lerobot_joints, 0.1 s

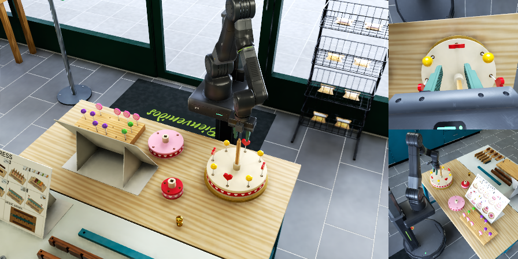R joints -44 35 97 6 54 38, 393 255 186, -13 0 -99, -3 100 0, 43. Torso joints 531. Base. Camera 1646 633 1346, -68 -33 -65, -43 90 -1
{"j1.pos": -43.5, "j2.pos": 35.2, "j3.pos": 96.7, "j4.pos": 6.3, "j5.pos": 53.7, "j6.pos": 37.7, "grip.pos": 39, "t1.pos": 530.6, "forward.pos": 0.0, "left.pos": 0.0, "turn_left.pos": 0.0}

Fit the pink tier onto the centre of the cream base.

{"j1.pos": -37.0, "j2.pos": 35.5, "j3.pos": 99.0, "j4.pos": 7.0, "j5.pos": 55.1, "j6.pos": 29.2, "grip.pos": 39, "t1.pos": 530.6, "forward.pos": 0.0, "left.pos": -0.1, "turn_left.pos": 0.0}
